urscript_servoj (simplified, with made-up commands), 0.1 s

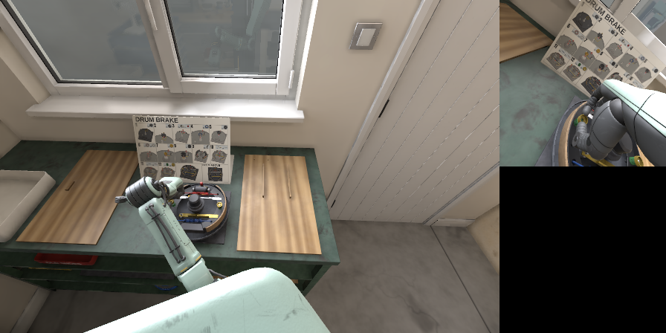R joints -110 25 95 -23 -92 36, -68 605 89, -1 -3 -100, 39 92 -3, 7, tips 23 37 128, 24 73 130, 8 53 78, -14 50 69. Torso joints 625. Base. Head 70 48. Camera 57 74 804, 23 63 -74, 94 -34 0
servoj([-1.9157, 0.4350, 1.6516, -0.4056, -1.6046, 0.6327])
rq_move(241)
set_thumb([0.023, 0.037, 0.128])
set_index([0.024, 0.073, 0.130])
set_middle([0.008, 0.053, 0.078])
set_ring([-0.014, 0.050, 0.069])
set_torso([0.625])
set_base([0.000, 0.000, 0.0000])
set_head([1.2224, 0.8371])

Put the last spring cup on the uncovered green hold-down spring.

servoj([-1.9180, 0.4244, 1.6485, -0.4141, -1.5823, 0.6400])
rq_move(255)
set_thumb([0.023, 0.040, 0.127])
set_index([0.025, 0.070, 0.129])
set_base([0.000, 0.000, -0.0003])
